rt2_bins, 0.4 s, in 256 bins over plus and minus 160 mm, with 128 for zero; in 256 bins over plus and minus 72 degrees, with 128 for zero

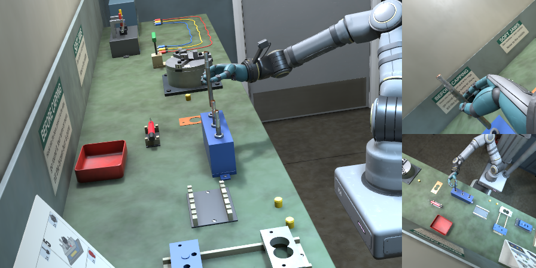R 452 -245 192, 60 80 0, 80 -60 1, 7, tips 13 30 104, 18 50 105, 3 50 105. Base. Camera 540 1124 685, -3 -90 -42, -99 9 -11

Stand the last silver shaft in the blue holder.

0 128 129 117 130 126 128 255 128 128 128 128 127 128 129 127 128 128 128 128
